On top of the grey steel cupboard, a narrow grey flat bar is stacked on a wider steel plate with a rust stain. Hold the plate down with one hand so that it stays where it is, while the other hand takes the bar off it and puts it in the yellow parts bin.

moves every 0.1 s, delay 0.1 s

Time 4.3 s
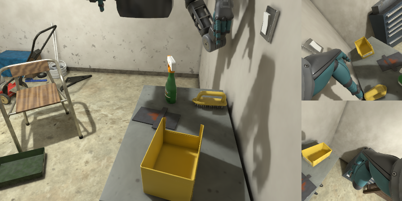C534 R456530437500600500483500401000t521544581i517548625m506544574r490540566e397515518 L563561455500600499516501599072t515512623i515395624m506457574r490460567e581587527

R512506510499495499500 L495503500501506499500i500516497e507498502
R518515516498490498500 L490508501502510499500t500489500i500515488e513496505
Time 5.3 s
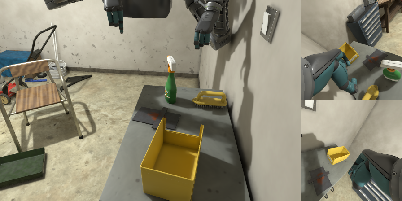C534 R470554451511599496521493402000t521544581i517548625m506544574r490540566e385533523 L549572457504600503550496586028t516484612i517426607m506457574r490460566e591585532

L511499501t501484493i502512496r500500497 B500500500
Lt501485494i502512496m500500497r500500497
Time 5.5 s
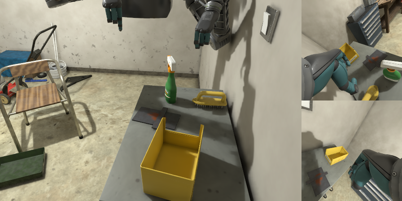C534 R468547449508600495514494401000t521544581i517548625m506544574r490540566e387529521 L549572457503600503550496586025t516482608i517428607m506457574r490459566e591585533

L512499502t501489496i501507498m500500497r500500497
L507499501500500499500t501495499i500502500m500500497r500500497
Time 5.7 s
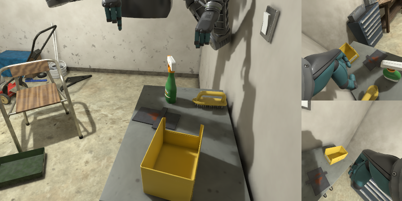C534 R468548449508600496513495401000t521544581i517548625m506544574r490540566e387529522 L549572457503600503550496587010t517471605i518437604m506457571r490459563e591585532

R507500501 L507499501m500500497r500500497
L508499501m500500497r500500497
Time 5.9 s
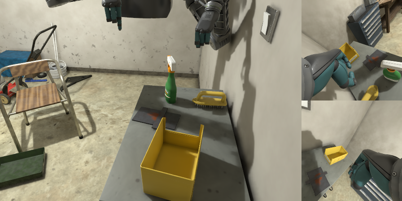C534 R468548449508600496513494401000t521544581i517548625m506544574r490540566e387529522 L549572457503600503550496587003t517466603i519439603m506457569r490459561e591585532

L507499501500500499500m500500497r500499497
Lt500500499m500500497r500499497e493504499
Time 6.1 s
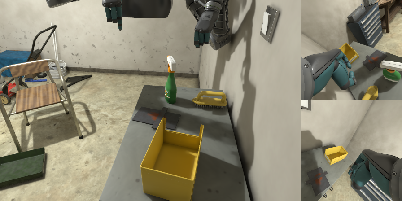C534 R468548449508600496513495401000t521544581i517548625m506544574r490540566e387529522 L548572457503600503550496586003t518466604i518439604m506457567r490459560e591585532

L507499500m500500497e489506498
Lm500499498r500499498e487507497
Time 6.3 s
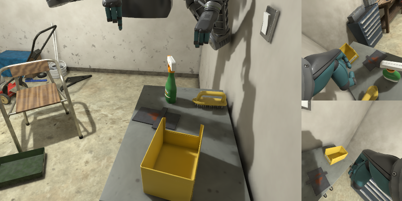C534 R468548449509600496513495401000t521544581i517548625m506544574r490540566e387529522 L549572458503600503550496586003t518466603i518439604m506457565r490458558e590586532

hold
Lm500499499r500499499
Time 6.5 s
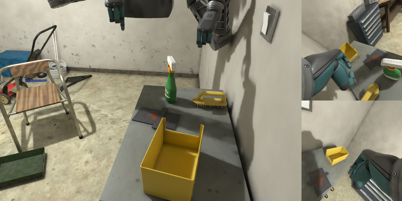C534 R470548449509600496514495401000t521544581i517548625m506544574r490540566e387529521 L551571458504600503550496586003t518466603i518439604m506456564r490458556e587587532

Lm500499499
hold
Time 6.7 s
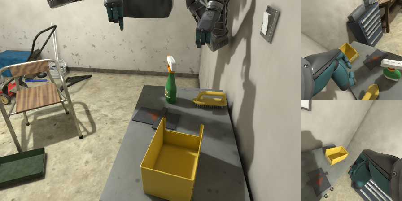C534 R469548449509600496513495401000t521544581i517548625m506544574r490540566e387529522 L550571457504600503550496586004t518466603i518439604m506456563r490457556e587588531

Lt499509504i498491504m500501508r500502508
Lt499515504i498486504
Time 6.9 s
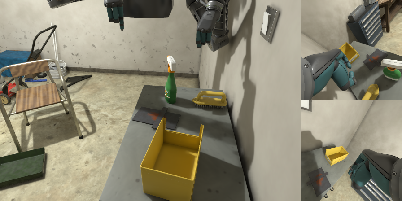C534 R469548449509600496513494401000t521544581i517548625m506544574r490540566e387529522 L550571457504600503550496586004t518466603i518439604m506455563r490457556e587588531

Lr500501506
Lt499508501m500500505r500501504
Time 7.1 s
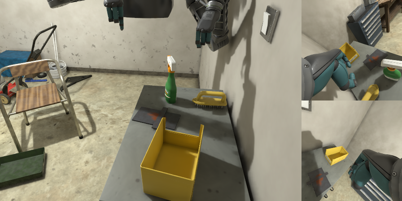C534 R469548449509600496513495401000t521544581i517548625m506544574r490540566e387529522 L550571457504600503550496586015t517474606i517431607m506456569r490459562e587588531

Lm500500504
Lt500501500 B502500498
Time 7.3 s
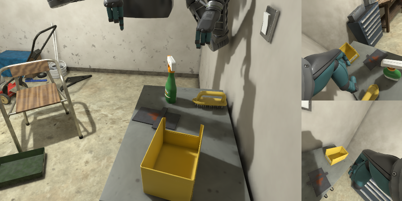C534 R469548449509600496513495401000t521544581i517548625m506544574r490540566e387529522 L550571457504600503550496586025t516481607i517425608m506456572r490459564e587588531

Lr500500501 B510500489
B523500473
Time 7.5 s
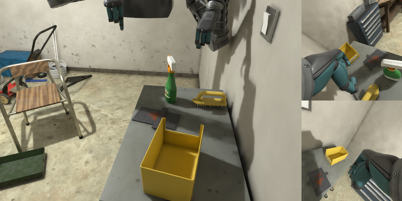C534 R469548449509600496513495401000t521544581i517548625m506544574r490540566e387529522 L550571457504600503550496586026t516482607i516425608m506456574r490460565e586588531

B537501456
B550502442
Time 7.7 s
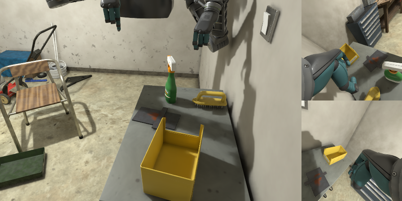C534 R465549447509600496510495401000t521544581i517548625m506544574r490540566e384529521 L546572453504600503553495585026t517482607i516425608m506456574r490460566e584588525

B559504432
B564507425
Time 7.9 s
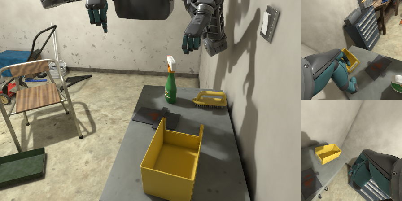C534 R452548440508599495502494400000t521544581i517548625m506544574r490540566e378529520 L533571439504600502559495580026t517482607i516425608m506456574r490460566e577588508

B564511423
B561514426
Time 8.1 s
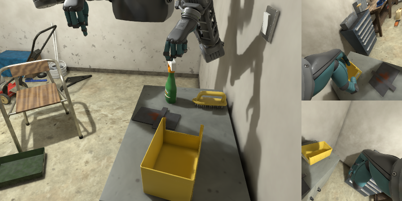C534 R435548431508599494492494400000t521544581i517548625m506544574r490540566e370529519 L516571422504600502567496574026t517482607i516425608m506456574r490460566e567588486

B555515433
B546515444
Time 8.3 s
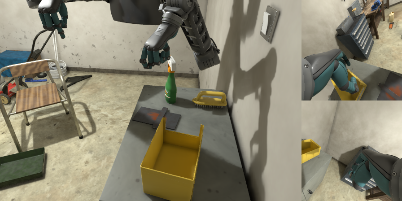C534 R419548424507599493482494402000t521544581i517548625m506544574r490540566e364529519 L498571406505600502575495566026t517481607i516425608m506456574r490460566e556587465

B533513457
B520509474
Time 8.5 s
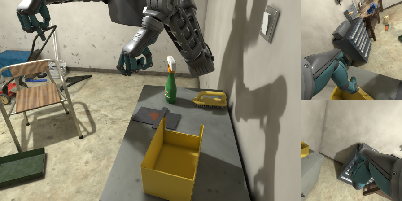C534 R406548419507599492473494404000t521544581i517548625m506544574r490540566e359529518 L484571395505600501580495560026t517481607i516425608m506456574r490460566e547587449

B507503489
hold
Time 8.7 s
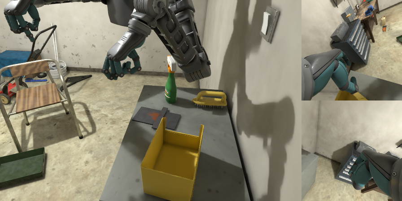C534 R400548417506599492469494405000t521544581i517548625m506544574r490540566e358529519 L477571390505600501583495556026t517481607i516425608m506456574r490460566e541587441

hold
hold
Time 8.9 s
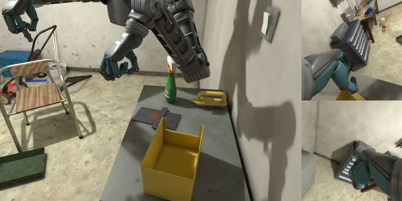C534 R400548418506600492469495405000t521544581i517548625m506544574r490540566e358529519 L476571390505600501583495556026t517481607i516425608m506456574r490460566e541587440

hold
hold
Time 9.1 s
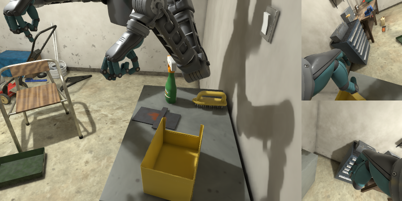C534 R400548418506600492469495405000t521544581i517548625m506544574r490540566e358529519 L476571390505600501583496556026t517481607i516425608m506456574r490460566e541588441

hold
R500499500 L500499500
